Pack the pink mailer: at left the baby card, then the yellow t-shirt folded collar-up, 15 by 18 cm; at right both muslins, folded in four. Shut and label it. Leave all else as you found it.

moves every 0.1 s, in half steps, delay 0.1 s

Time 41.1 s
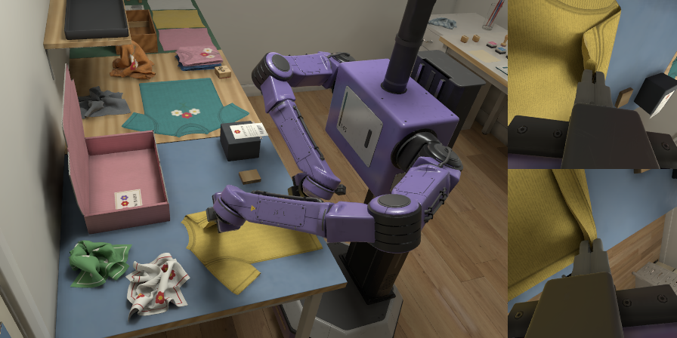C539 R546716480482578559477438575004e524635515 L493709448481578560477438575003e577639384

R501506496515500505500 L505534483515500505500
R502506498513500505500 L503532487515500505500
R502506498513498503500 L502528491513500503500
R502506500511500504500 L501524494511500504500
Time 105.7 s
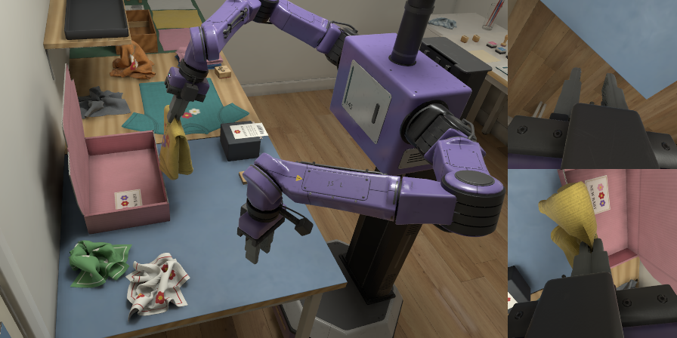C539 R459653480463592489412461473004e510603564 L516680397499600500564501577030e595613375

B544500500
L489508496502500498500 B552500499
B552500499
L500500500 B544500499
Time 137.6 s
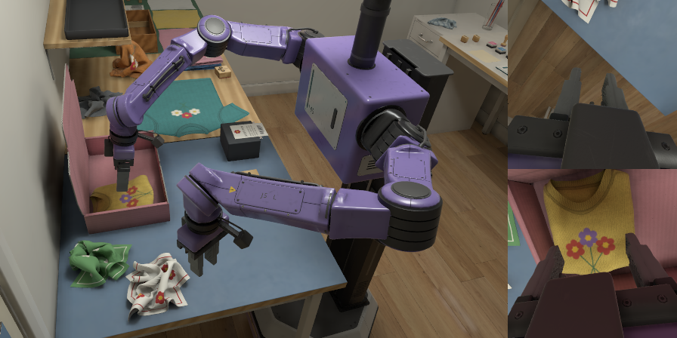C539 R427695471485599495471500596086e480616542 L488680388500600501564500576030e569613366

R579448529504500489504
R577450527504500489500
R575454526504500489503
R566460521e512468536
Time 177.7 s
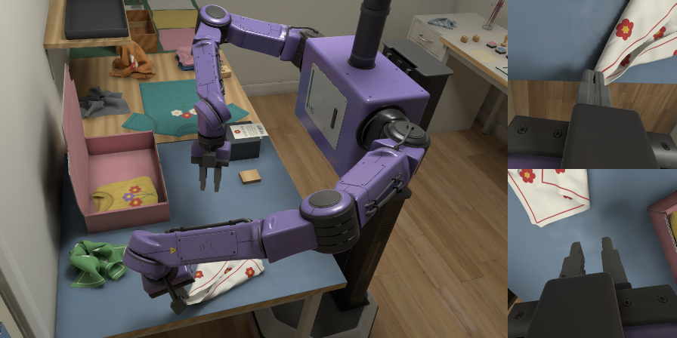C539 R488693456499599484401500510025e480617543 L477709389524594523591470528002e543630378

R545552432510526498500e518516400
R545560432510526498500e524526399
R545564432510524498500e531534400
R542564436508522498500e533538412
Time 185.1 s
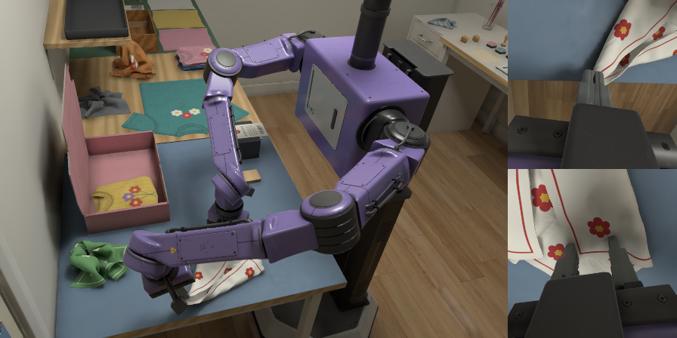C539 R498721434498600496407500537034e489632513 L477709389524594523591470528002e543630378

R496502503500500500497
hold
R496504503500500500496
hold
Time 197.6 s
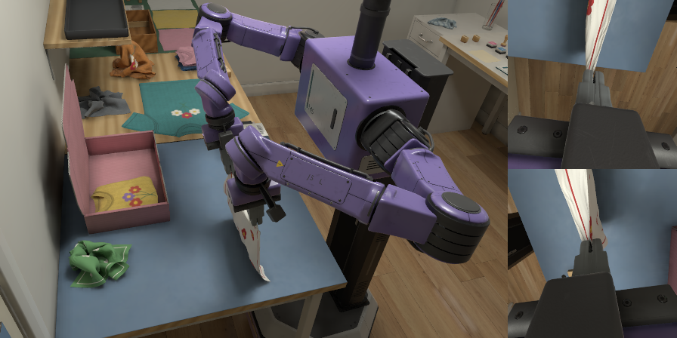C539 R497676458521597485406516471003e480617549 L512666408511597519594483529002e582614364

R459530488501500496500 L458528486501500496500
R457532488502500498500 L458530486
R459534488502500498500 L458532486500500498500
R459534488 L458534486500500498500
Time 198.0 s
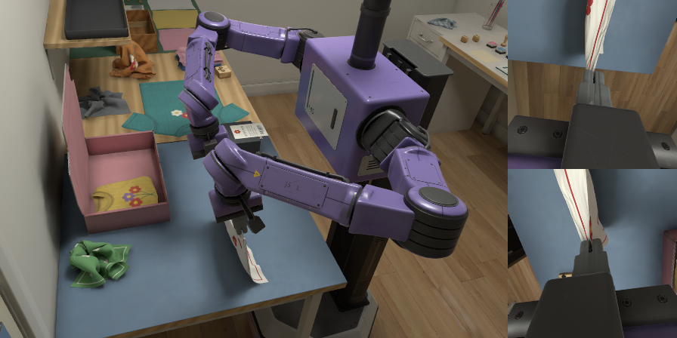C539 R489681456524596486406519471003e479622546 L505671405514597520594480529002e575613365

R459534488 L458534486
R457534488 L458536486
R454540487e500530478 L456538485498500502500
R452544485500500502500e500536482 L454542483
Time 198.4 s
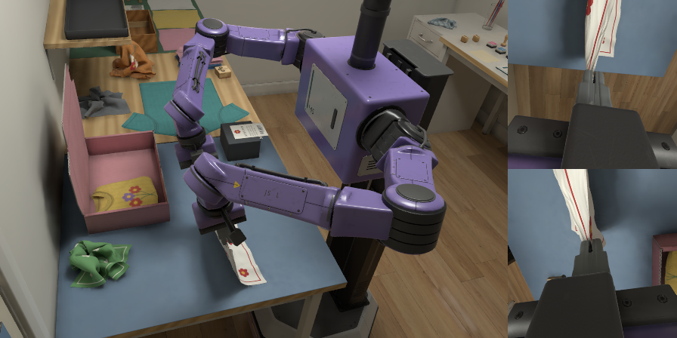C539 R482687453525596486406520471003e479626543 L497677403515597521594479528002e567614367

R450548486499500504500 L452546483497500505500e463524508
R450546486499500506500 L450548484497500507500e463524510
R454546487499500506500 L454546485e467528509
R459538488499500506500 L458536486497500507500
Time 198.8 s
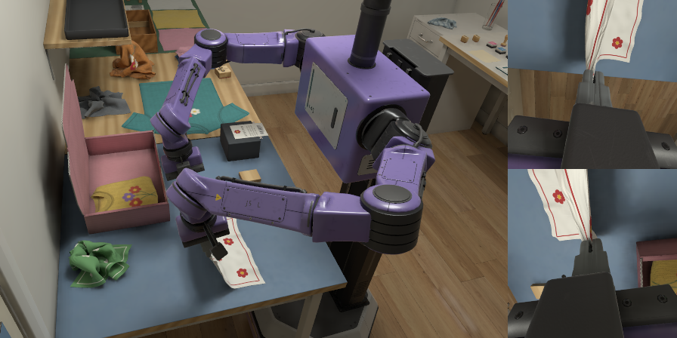C539 R473696451523596486406518471003e479632539 L489686401513597520594482528002e561618368

R468530492 L469528490
R478520494499500504500 L478520492
R487512497 L489512494
R494504499 L495504497
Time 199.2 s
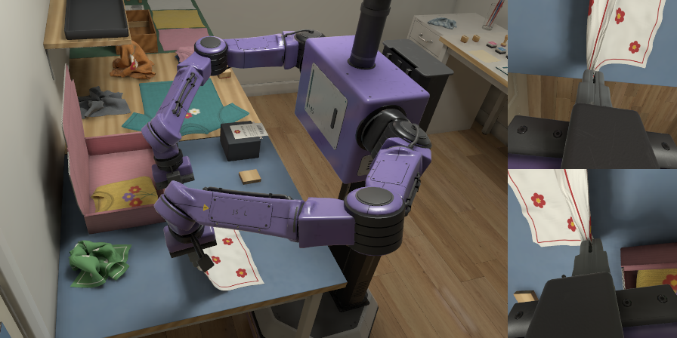C539 R468701449521597486406516471003e480635537 L483691399511598519594484528002e557619370

hold
hold
hold
hold
R504502501498500502500 L506502501499500504500
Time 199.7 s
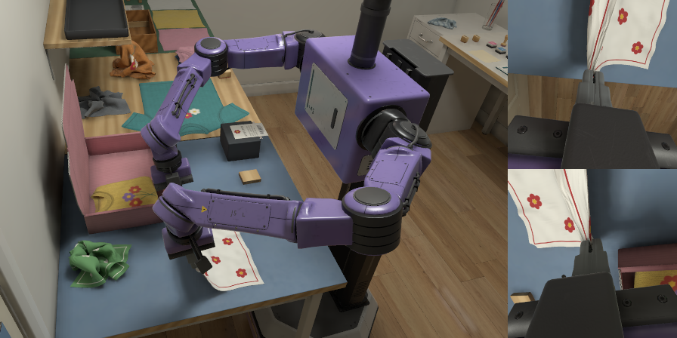C539 R468701449520597485406515471003e480635537 L483691399511598519595484529002e557620370

R511504504499500504500 L515506505499500506500
R520508508498500509500 L529510510498498511500
R527510511497500513500 L538514515499498515500
R533514512495500515500 L546518517499500516500
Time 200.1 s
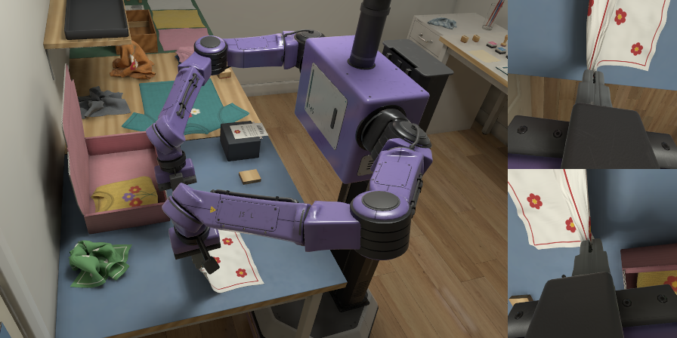C539 R471703450516597484405511471003e479634540 L487693400505598518595490529002e563620367

R535516511495500517500 L551520518502500518500
R535516509495500517500 L549520521501500516500
R531514510495500515500 L545520519501500516500
R529512510495500515500 L542518518501500514500
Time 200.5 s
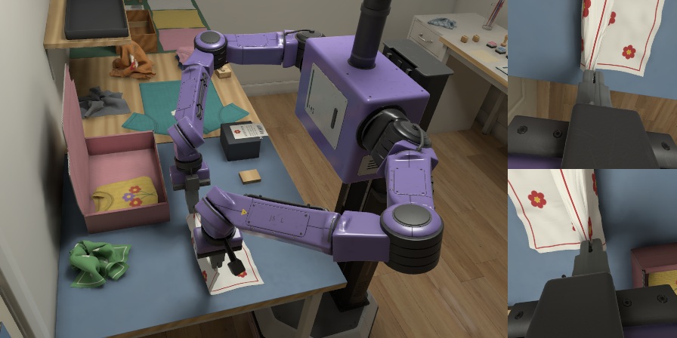C539 R477705452505598481404500471003e479632544 L496697403494598519596500529002e575623363

R527512511495500515500 L540518516502500512500
R526512509495500517500 L540518516502500512500
R526512509495500517500e498498509 L540520516502500512500
R524512509495500517500e498500509 L540522514502500512500
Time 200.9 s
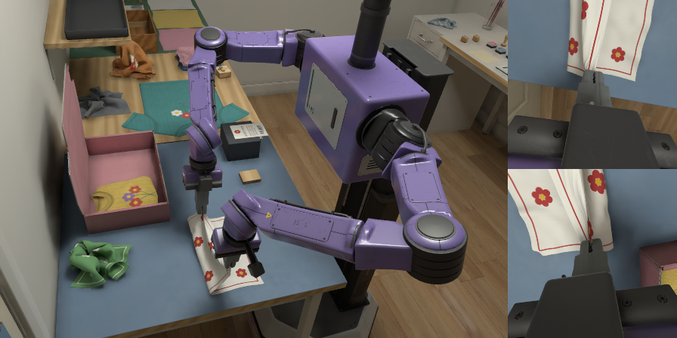C539 R481708453495597478405489471003e478631546 L503700406486597520595507529002e584626361

R524514509495500517500 L540522514504502511500
R524514509495500517500 L538522515502502510500
R524516507495500515500 L538524515502502510500
R524518507495500515500 L535528513500500510500
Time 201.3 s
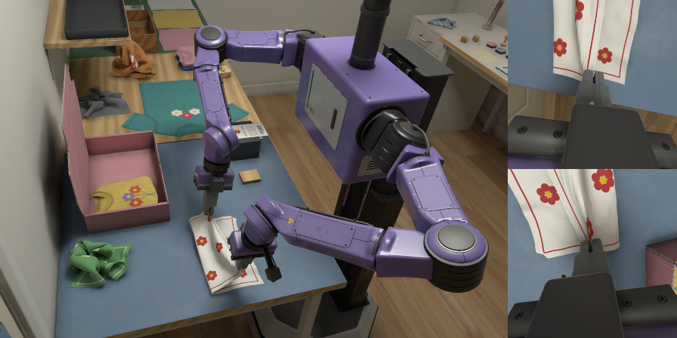C539 R486710455485596475407478472003e478631547 L510704409480596522595513529002e594630361

R522520508497500515500 L533534514500500510500
R524524507497500517500 L535542513500500510500
R522526508499500516500 L535546513500500510500
R522528506501502516500e504514481 L533546512500500510500
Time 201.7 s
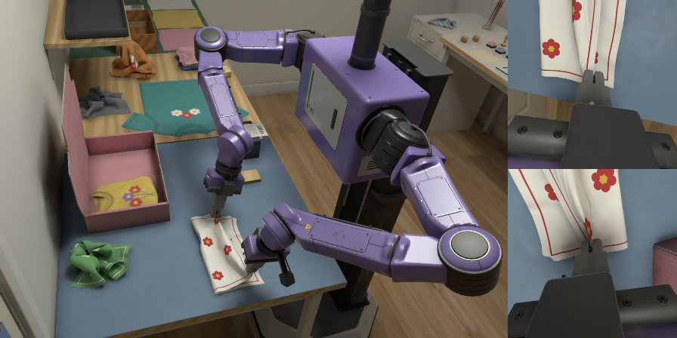C539 R490714456476593473409468472003e478631545 L516711411474594522594519529002e601633362

R520526506501502514500 L529542510498500509500
R515522505500502512500 L524534509497500507500
R509514504 L516524507499500504500
R504508501501500504500 L509514504
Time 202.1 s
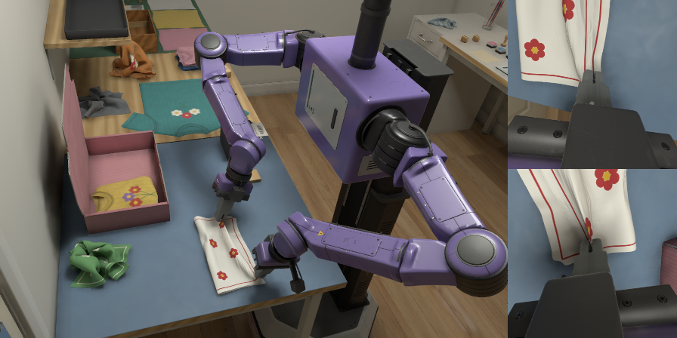C539 R493718457468591474412462473003e479634541 L521718413469593521593524529002e605634363

hold
R500502500
hold
hold
R502500502501500496505 L502500500500500498505
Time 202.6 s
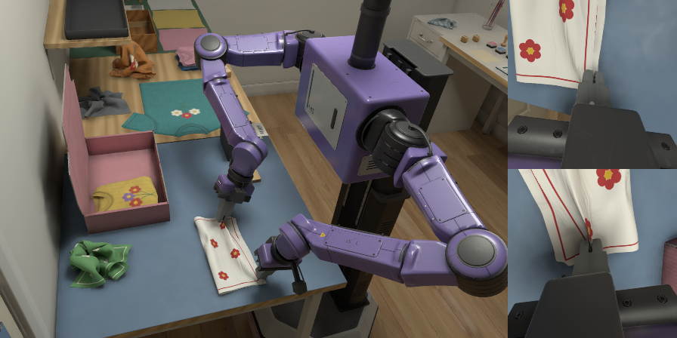C539 R493719457468591474412461473003e479634541 L521719413469593521593524529002e605634363

R506500501502500491515 L502500500502500498508
R511500502505500485500 L502500500503500493500
R513500503506500480515 L504500501502500491507
R518500507507500476500 L507500503504500489500
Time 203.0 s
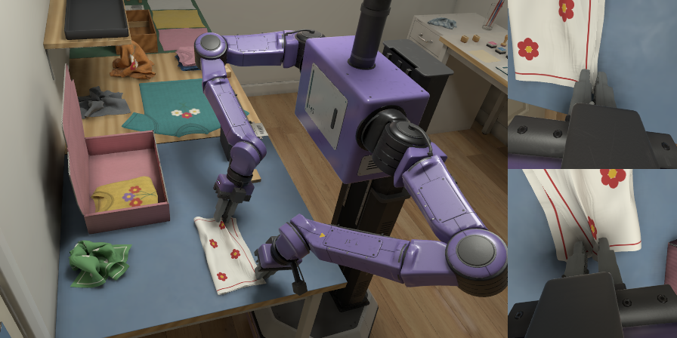C539 R494719457473593476410467472030e479633542 L521719413472593522593521529016e604634363

R520502506509500474512e498510513 L507500503503500487506
R520500506509500472500e500510508 L507500503503500487500
R518502507507500474505 L507500503503500487500
R513500505506500480500
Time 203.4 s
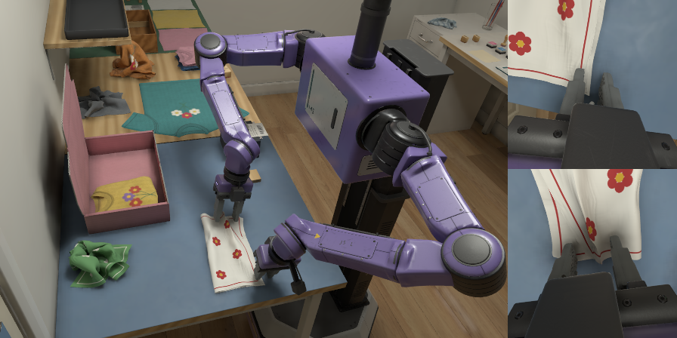C539 R497719459489598481406484471050e479634543 L523719413479595524595514529022e601634362

R509500502503500487500 L504500501503500493500
R506500501503500493500
L502500500502500498503
hold
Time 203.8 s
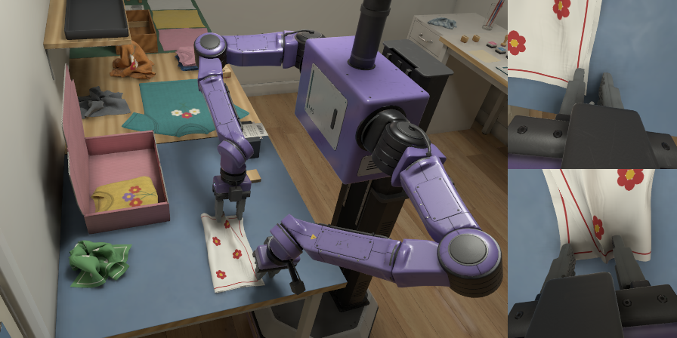C539 R499719459497599483405492471050e479635543 L523719413482595525595510529023e601634362

hold
hold
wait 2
R496498499500500502493
R492494500499500504480
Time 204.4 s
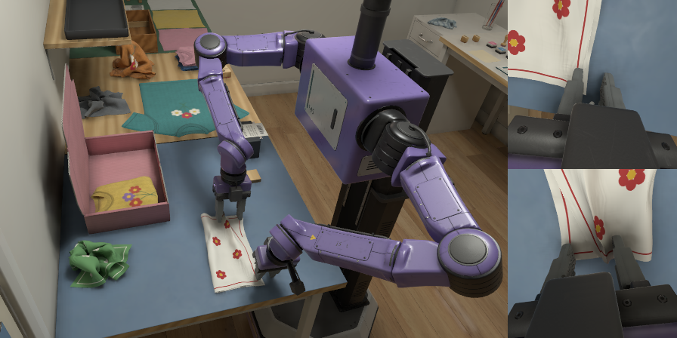C539 R499719459497599483405492471048e479635543 L523719413483595526595509529025e601634362

R489492498
R487492497497500505491
R489494496
R489496496498500502490
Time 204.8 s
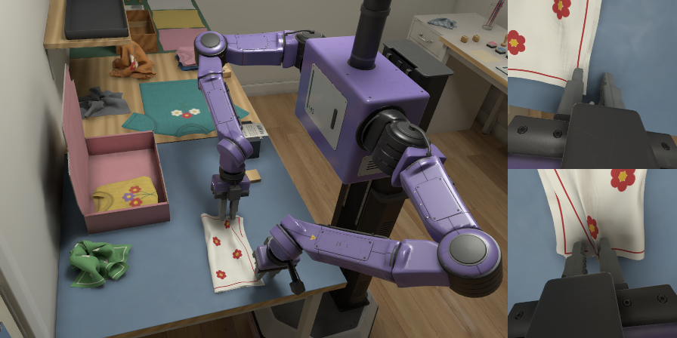C539 R497718458494598482405489471021e479633544 L523719413483595526595509529025e601634362

R491496498
R491498498500500500496
R491498498
R491498498500500500495
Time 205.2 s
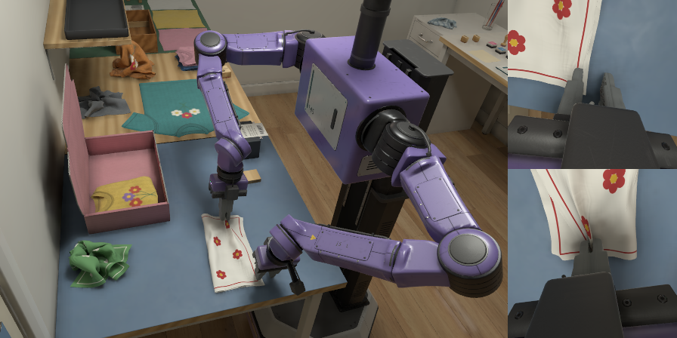C539 R495717458494598482405488471003e479633544 L523719413483595526595509529025e601634362

R493498497
hold
hold
R500500500
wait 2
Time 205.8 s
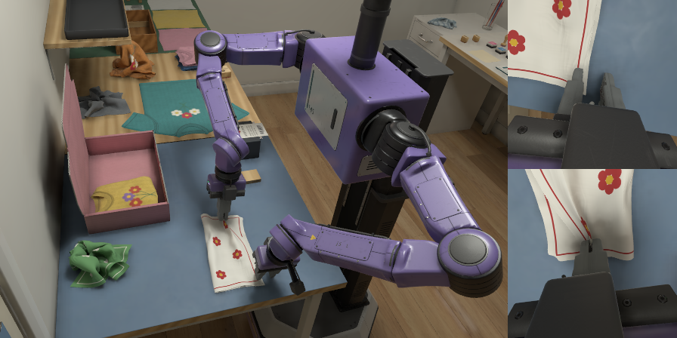C539 R494717458494598482405488471003e479633543 L523719413483595526595509529025e601634362

hold
R500496500499500504500
R500492502499500506500
R500486502496500511500e500494502
R500480502495500515500e499490504
R500476502493500518500
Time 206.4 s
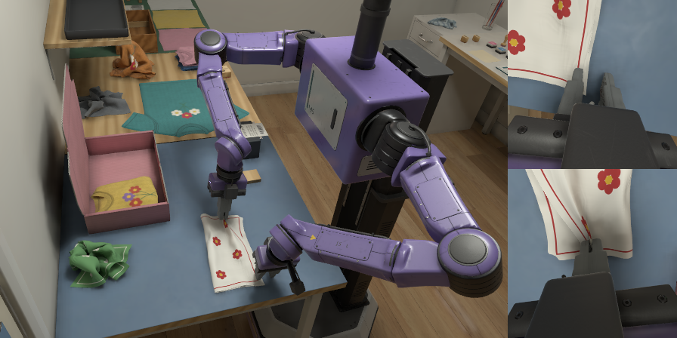C539 R494715458489598481406484471003e479632544 L523719413483595526595509529025e600633362

R498476502494500520500
R500480502495500515500
R500486502497500513500
R500492500
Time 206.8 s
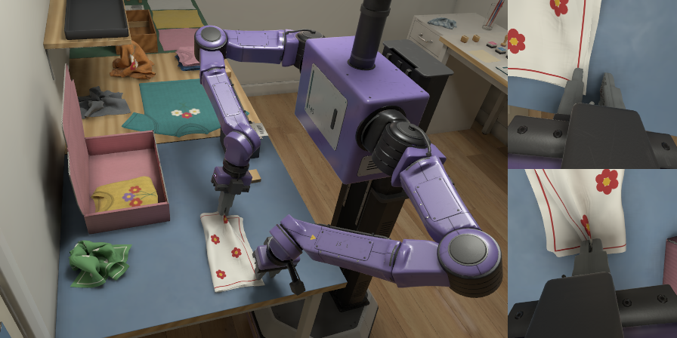C539 R494711458479595477408473472003e479629544 L523719413483595526595509529025e601634362

hold
hold
hold
R500500500501500496500
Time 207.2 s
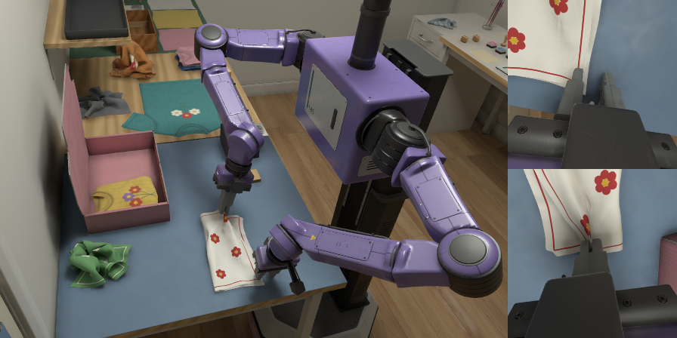C539 R494711458477595477409471472003e479628543 L523719413483595526595509529025e601634362

R500502502502500491500
R502504502507500482500
R504506501509500476500
R504506501512500469500e496518503
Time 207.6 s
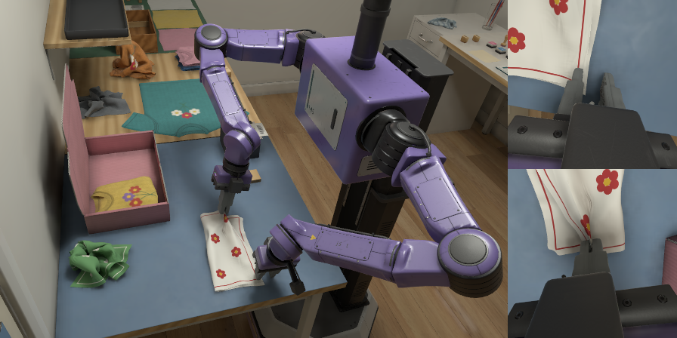C539 R495711458485597480406480471003e479629544 L523719413483595526595509529025e601634362

R506508501513500463500
R506508501514500458500
R506510501514500456500
R504508501514500458500
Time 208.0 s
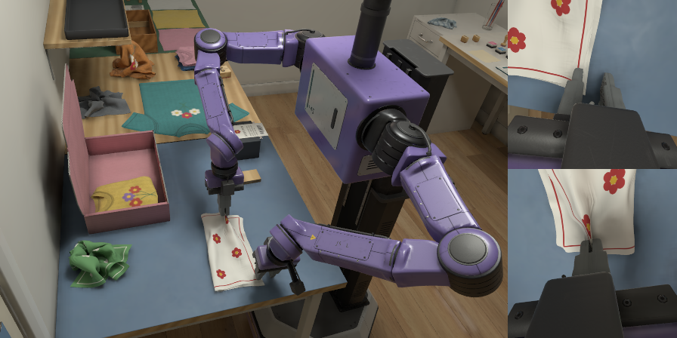C539 R496713458509599488405505470003e479633544 L523719413483595526595509529025e600633362

R506508501514500460500e503534487
R504506499513500465500
R504508499510500471500
R500508500508500480500
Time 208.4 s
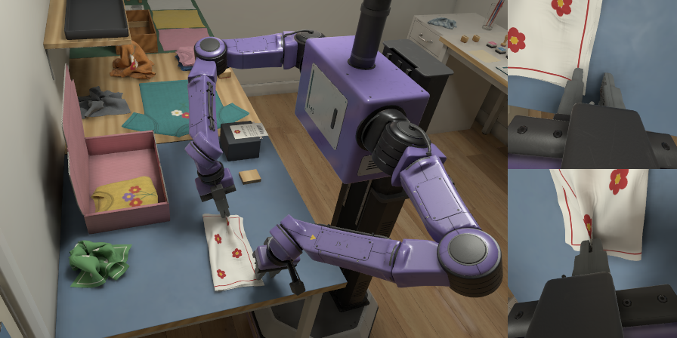C539 R496714458531595496409529472003e479638541 L523719413483595526595509529025e600633362

R500510500506500489500
R498510498504500497500
R496512499501500504500
R494512499500498510500
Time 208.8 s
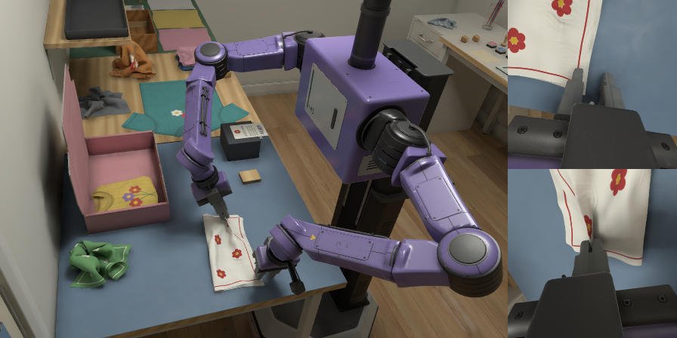C539 R496716458535594498410533472003e480639539 L523719413483595526595509529025e600633362

R494512499498498513500
R496512499497498515500
R496512499497500515500
R496510499497500517500
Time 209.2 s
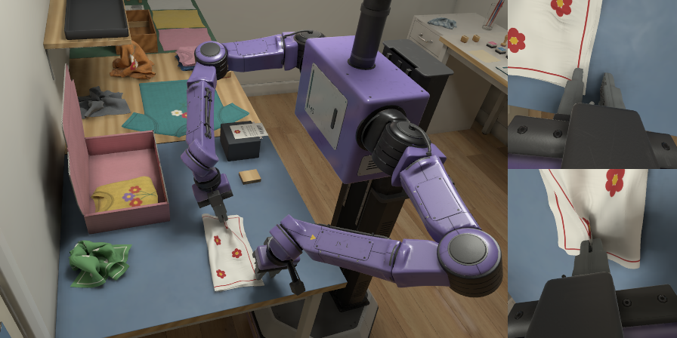C539 R495718458527596498408525471003e480638539 L523719413483595526595509529025e600633362

R496508499496500519500
R496510499494500522500
R494510499495500524500e499496504
R492512500495500524500e500494498
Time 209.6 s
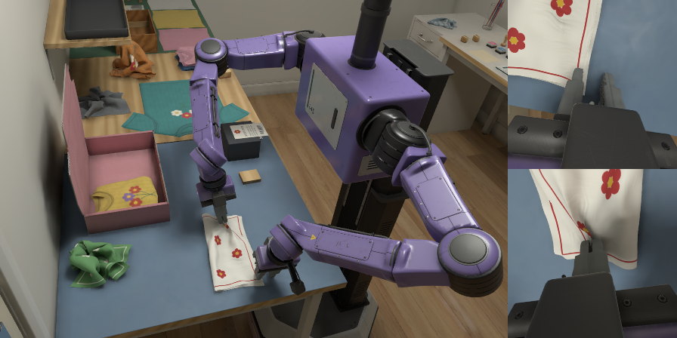C539 R495719457515599495405513471003e479636539 L524719413482595526595510529025e600633362

R492512500496500521500e500492498 L498500500
R492512500497500517500e500490498
R496508501498500513500e500498500
hold
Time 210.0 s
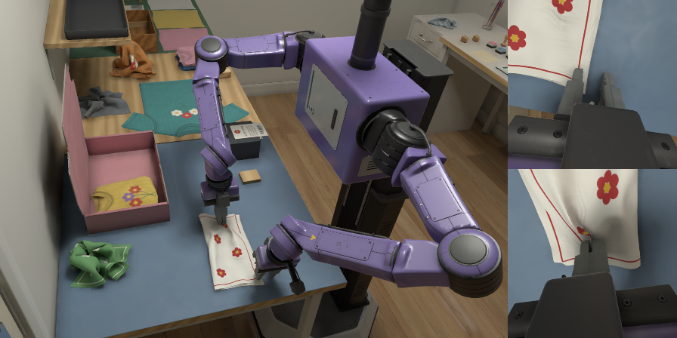C539 R494720457504600493404502471003e479635538 L523719414483595526595510529025e601634362

hold
hold
hold
R498506500500500500510
R500508502
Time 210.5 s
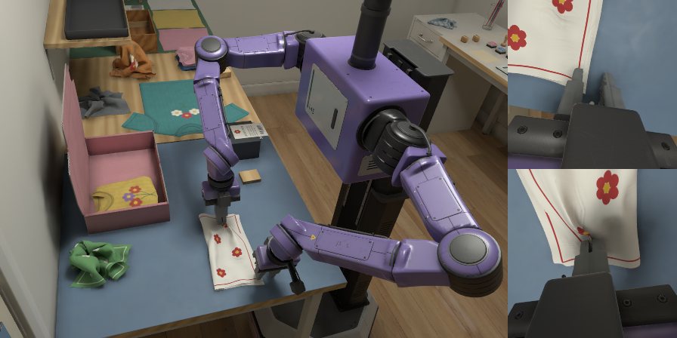C539 R494720457503600493404500471005e479635538 L523719414483595526595510529025e600633362

R502504502
R507502503500500500506
R509502502
R509502502500500500506
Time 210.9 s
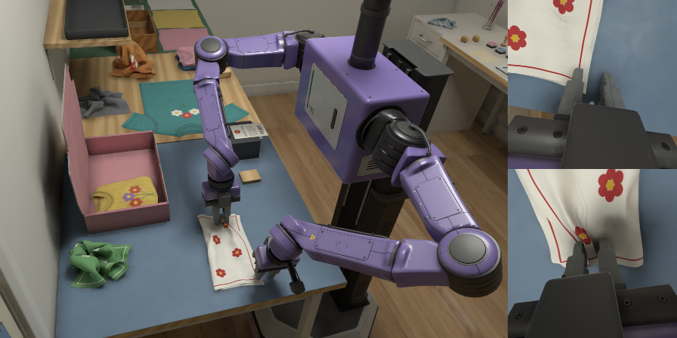C539 R494721457503600493404500471018e479635538 L523719414483595526595509529025e600633362

R509502502
R509502504500500500506
R509502504
R509502504500500500504
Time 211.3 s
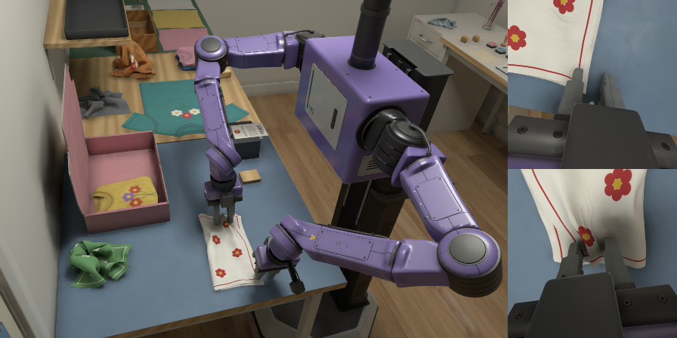C539 R496721458502600492404500470030e479634538 L523719414483595526595509529025e600633362

R507502503
R507502503
hold
hold
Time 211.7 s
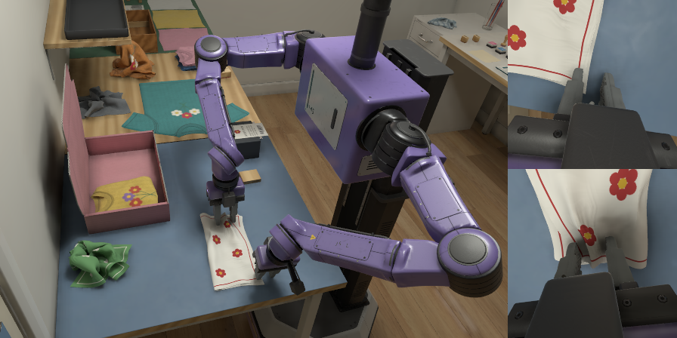C539 R497721458502600492404500470034e479634538 L523719414483595526595509529025e600633362

hold
R502502502500500498506
R507502503500500498512
R509502504
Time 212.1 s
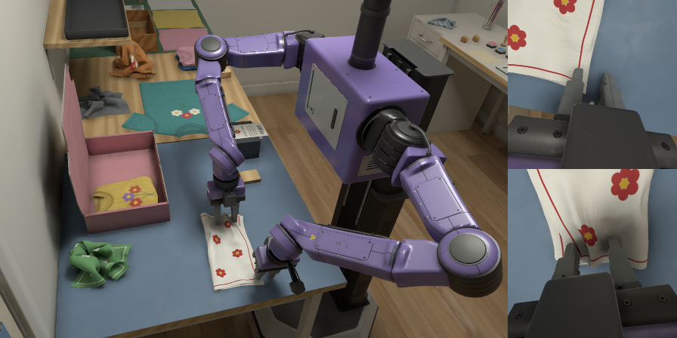C539 R497721458503600492404500470046e479634539 L523719414483595526595509529025e600633362

R509502504
hold
hold
hold
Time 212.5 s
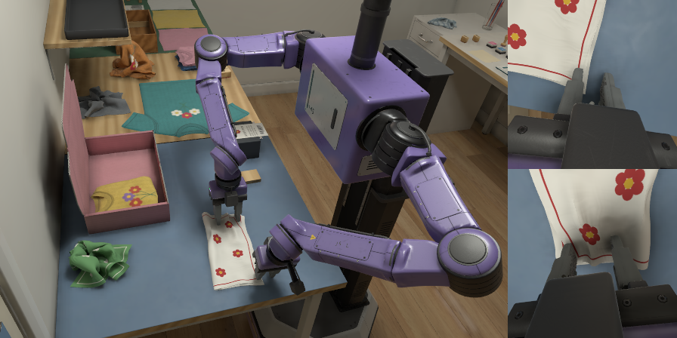C539 R498721459503600492404500470046e479634539 L523719414483595526595509529025e600633362

R500482502498500500500 L498482498497500496500
R497464505496500499500 L493466495494500493504
R493450507493500497500 L488454492494500489500
R492450512493502497500e495480538 L488456492494498489500e485490497
R491458514493504497500 L486466493494494493500
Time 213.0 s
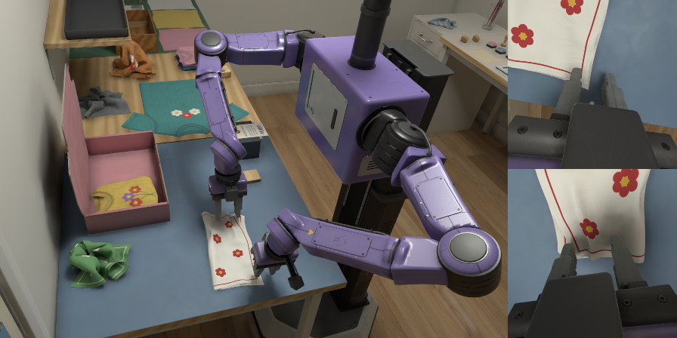C539 R498715460503599489404500471046e479630543 L522713413487596523595506529029e598632362

R489466517493506497500 L488476492495490495500
R488470521493510495500 L488480492497486495500
R488474523493514495500 L488482492497482495503
R487474527495520495500 L489484494497478495500
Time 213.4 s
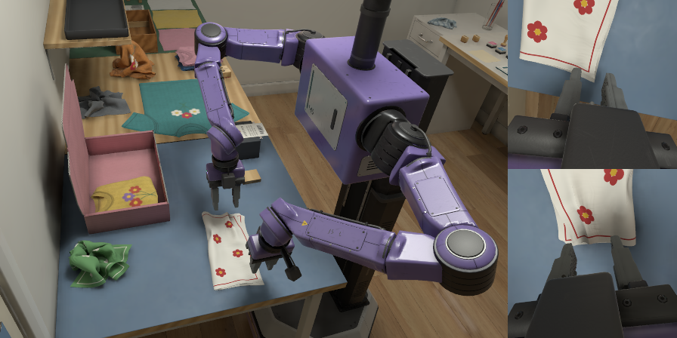C539 R496708463505599485403501475046e478628551 L520708411489597520593503535029e596631361

R486476529495524495500 L489484494497476495500
R484476532495526495500 L489484494499472494500
R483476534494530493500e505494556 L489486494499468494500
R481478537494532493500 L488486492498464492500e487496497
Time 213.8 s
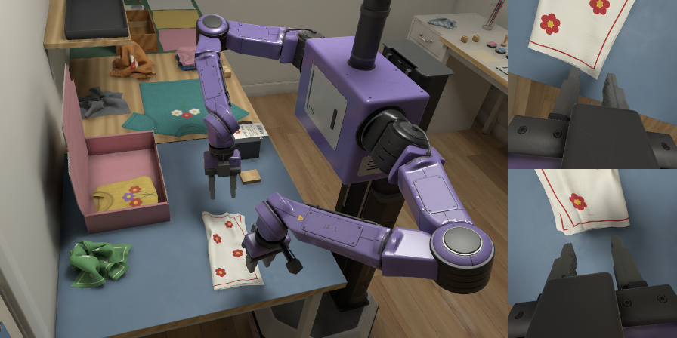C539 R493704468505598480401503489046e479625560 L518705410490598517587501550032e594629361

R481480539494536493500 L486486493498462492503
R481480539494538493500 L489488494500462492500
R479480539494540493500 L489488494501460494500
R480480541494540493500 L489488494501458494500
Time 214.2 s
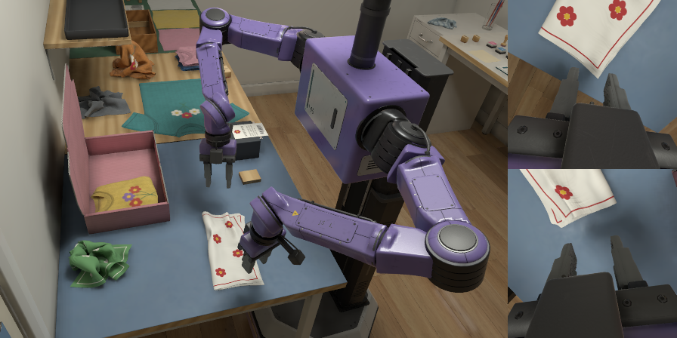C539 R490700475504597476401507512046e481623570 L516703409491599514573497569035e591629361

R480482543494542491500 L489488494500456492500
R478482543496542491500e522496557 L489490494500456492500
R478484543496544491500e524500556 L491490494500456492500
R478484543496544493500e525500554 L491490494500456492500
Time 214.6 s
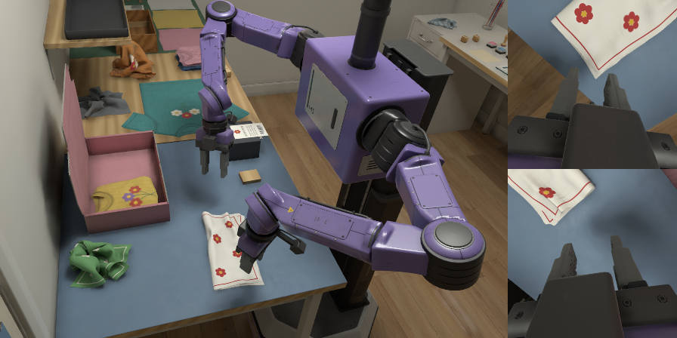C539 R486697483502596471408513537046e485622581 L514701408492599512551494586035e589627361

R480484541496544493500 L491490496500456492500
R480486541496542493500 L491492496500456492500
R480488541496542491500 L491494496501458494500
R479488539496540491500 L493494495501458494500
